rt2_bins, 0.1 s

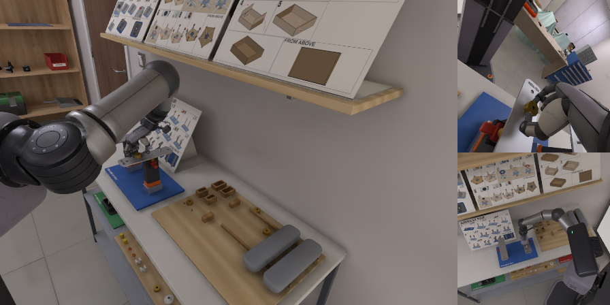R 494 -77 174, 0 0 -100, -55 84 0, 11, tips 14 22 91, 15 54 92, 6 38 53, -8 35 47. Base. Camera -292 -486 655, 88 9 -47, 13 -99 5

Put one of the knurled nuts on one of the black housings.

0 128 128 128 128 128 128 255 128 128 128 128 128 128 128 128 128 128 128 128 128 128 128
